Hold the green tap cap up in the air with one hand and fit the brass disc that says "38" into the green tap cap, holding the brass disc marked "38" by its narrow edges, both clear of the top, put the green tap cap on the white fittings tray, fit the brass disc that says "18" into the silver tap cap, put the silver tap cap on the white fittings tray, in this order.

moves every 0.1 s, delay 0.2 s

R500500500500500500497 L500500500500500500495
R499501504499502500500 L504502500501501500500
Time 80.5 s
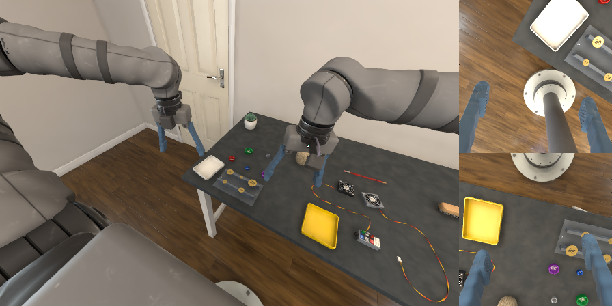C543 R543595315500600500401500515124e612527269 L457596347500600500599500485124e385512309

R498504509498505500490 L511505500502504500482
R496508520495511501500 L525511501504509499500
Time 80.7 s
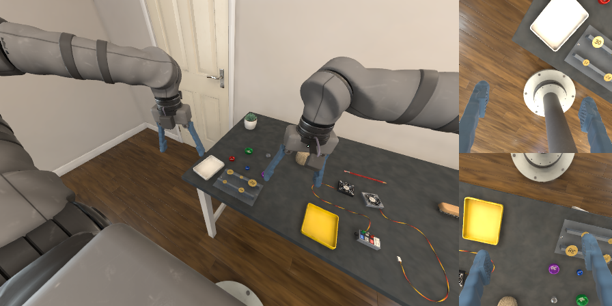C543 R543595316500600500401500515124e612527269 L458596347500600500599500485119e385512309

R494513533492519502492 L540517503507516498485
R492517544490527504500 L554523503510523497500
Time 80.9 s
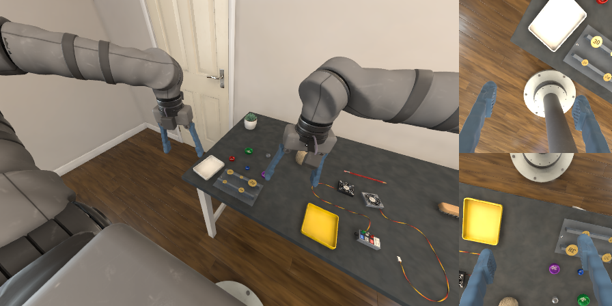C543 R542595318500600498402500519114e611528271 L460597347500600502598500482106e387511311

R490519551488533505493 L563526504512530495486e535503534
R489520553487537507500 L567528503514534493500
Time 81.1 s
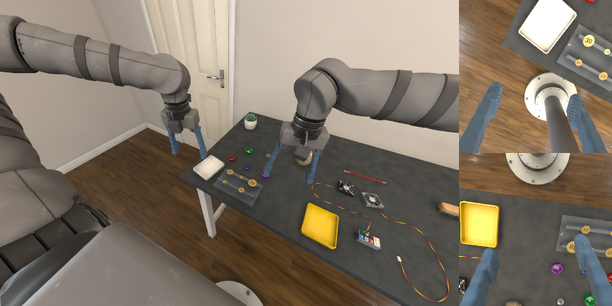C543 R541598326497600491406500535101e607530275 L469601348501600508595501469086e392510315

R488520553487540509493 L569528503514537490486
R488519551487541511500 L569528503514538488500
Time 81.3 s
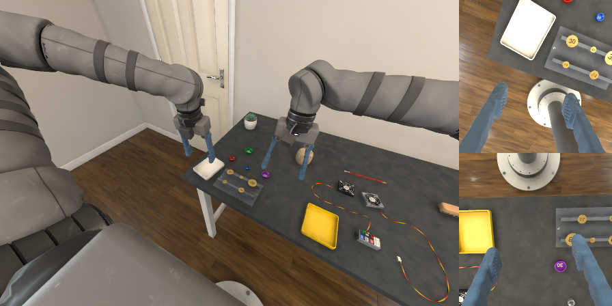C543 R540601332493599487412500548099e602534280 L477604348504599512590501456077e398510320

R489519550488542512493 L570527502513539486488e521529531
R489518549490542514500 L570527502512539485500e519534531
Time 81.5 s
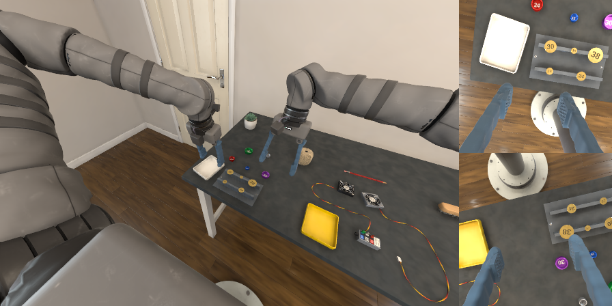C543 R537596344485597482424500565092e597531290 L486601353512598518581501441064e403504329

R488518549492542515494 L571527501511539484500e519538530
R489517549494543516500 L571529501509537484500e526532528
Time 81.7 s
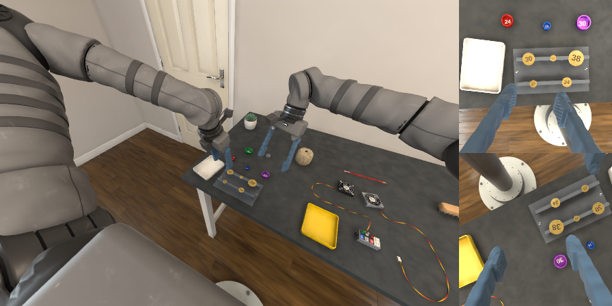C543 R535607349471594480445501584080e593545287 L500614349525595520562500422052e407516330

R489517550495543517493 L570531501508535484500e532529527
R490517550497543518500 L561535501506529486500
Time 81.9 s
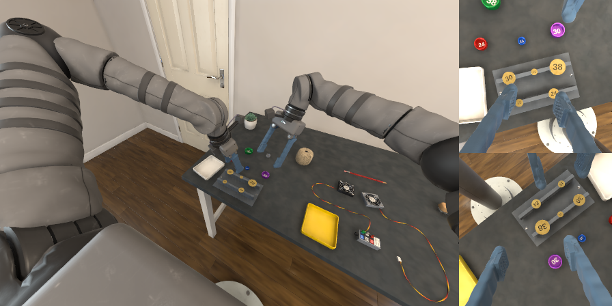C543 R532602361460590484464500593074e591543294 L510611354536592519547500412052e410514338

R490516551499543518493 L546539501504521489500e531525521
R491516551501543518500 L528537500502513493500e525520515
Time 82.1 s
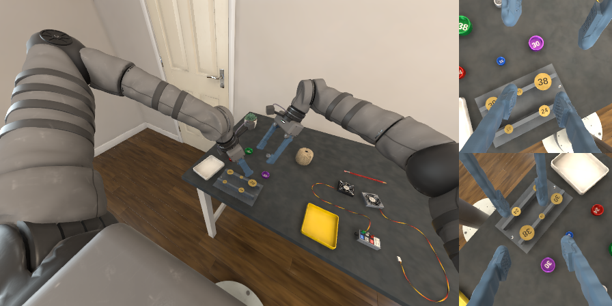C543 R531604367452587490480500598072e590549295 L518614354543589516535500407052e416517342

R491515553503543518495 L514531500e516516510
R491516554505543518500 L506521500e508512506
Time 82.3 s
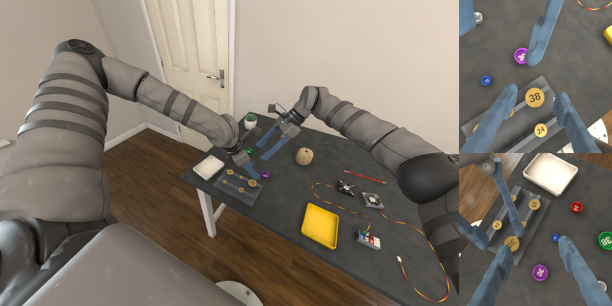C543 R531614369443582502503500600065e592562288 L525628349548587513526500403052e422528342

R491516556507543518500 Le502508503
R491516558509543517500
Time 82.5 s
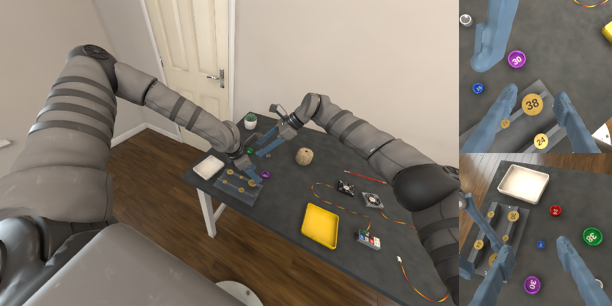C543 R529618379438576520531500595060e593569287 L526633349549586512523500403052e424530343

R492516560511542516500
R492519561512541514500
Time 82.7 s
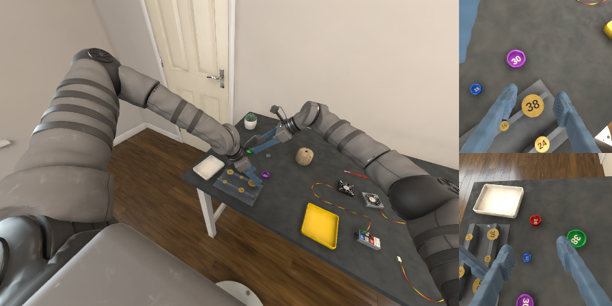C543 R528621388438570536551500586060e594575285 L526633349550586512523500403052e424531344

R492523560513539513500
R493528551511531510500
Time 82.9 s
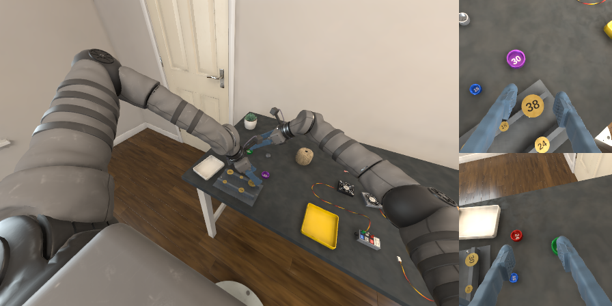C543 R527623395441565549564500577060e593581285 L526633349550586512523500403052e424531344

R494534536509521507500
R497533521506512504500
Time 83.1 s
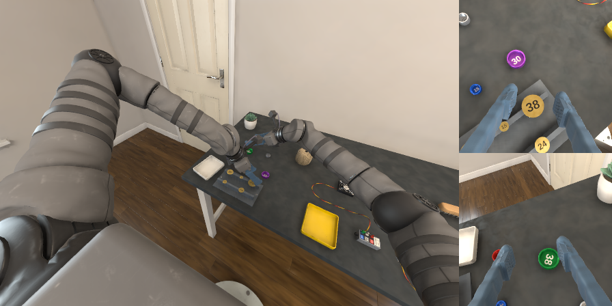C543 R526627404448558563577500563060e589586285 L526633349550586512523500403052e424531344

R499529510
R500520505
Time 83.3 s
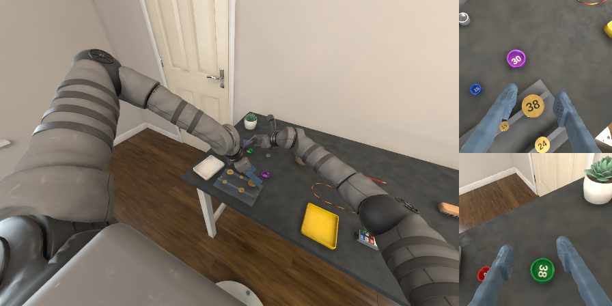C543 R525633408452555568582500557060e584590285 L526634349550586512523500403052e424531344

hold
hold
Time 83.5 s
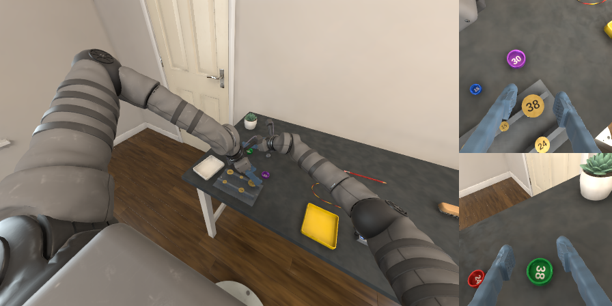C543 R525637409453554570583500555060e583593285 L526634349550586512523500403052e424531344

hold
hold
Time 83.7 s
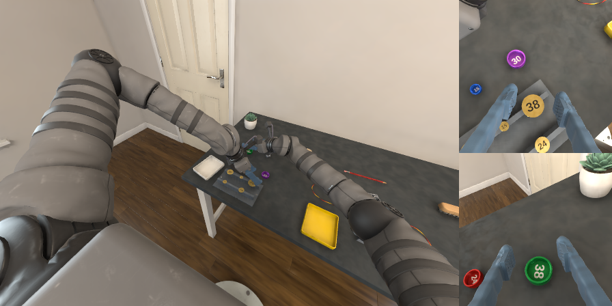C543 R525638409453553571583500555060e582593284 L526633349550586512523500403052e424531344

R500507500 L500507500
R499514499 L500515500
R499522499 L500522500e508510505
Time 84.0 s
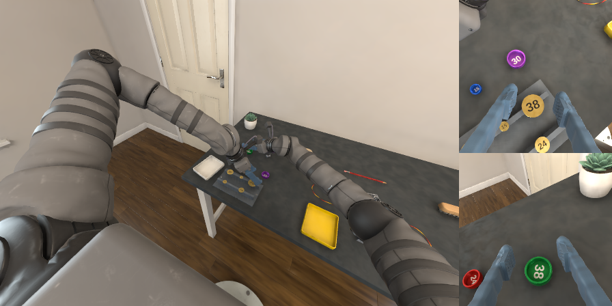C543 R525638409453553571583500555060e582593284 L526634349550586512523500403052e424532344

R499525499 L500525500e514506505
R499522499 L500522500e515501504
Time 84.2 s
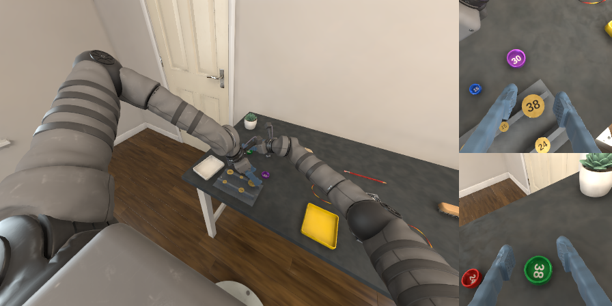C543 R525641409453553571583500555060e581595284 L526637349550586512523500403052e425534344

R500517500 L500517499e514499503
L500510500e508499502
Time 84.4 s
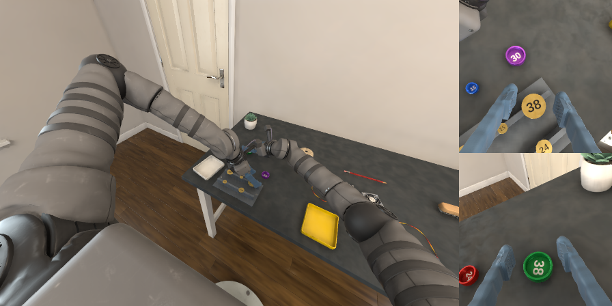C543 R523636414452553570583500556060e579589289 L525632354550586512525500403052e426526348

L500505500e504499501
R500502500 Le502500500
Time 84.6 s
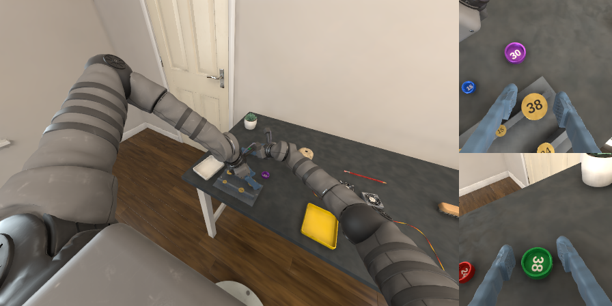C543 R524646409453553571583500555060e578597284 L526642349550586512523500403052e429534345

R500501500500500500478 L500501500500500499481
hold
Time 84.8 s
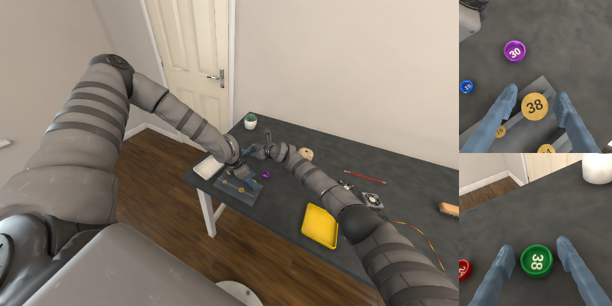C543 R525647409453553571583500555060e578598284 L526643349550586512523500403052e429534345

hold
hold
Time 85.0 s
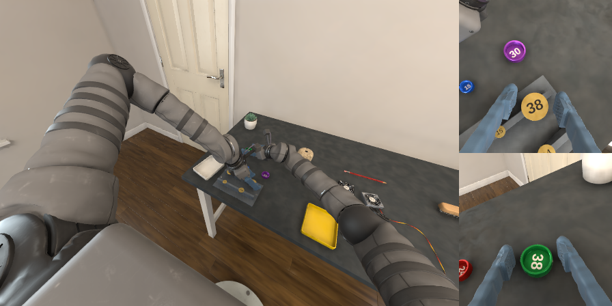C543 R524647409453553571583500555059e578598284 L526643349550586512523500403052e429534346

hold
hold
